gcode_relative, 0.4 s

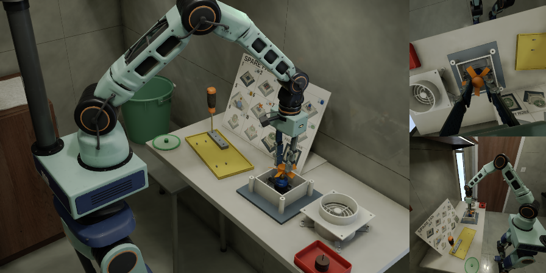R 506 -224 131, 0 0 -100, -2 100 0, 31. Base. Camera -381 -992 955, 51 67 -54, 80 -61 0

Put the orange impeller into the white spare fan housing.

G91 G1 X-0.6 Y-0.8 Z-5.1 A0.0 B0.0 C0.0 S0.0
